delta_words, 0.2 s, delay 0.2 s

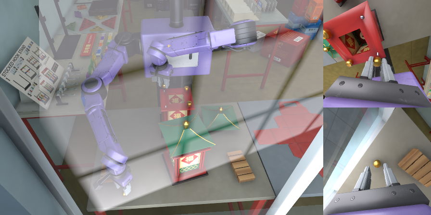R -191 917 482, 0 100 0, -78 0 62, 38. L -16 726 919, 9 98 18, -89 0 46, 24. Base. Camera 971, -3 69 72, 100 4 0

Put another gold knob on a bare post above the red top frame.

L down 24 away 1 close 24
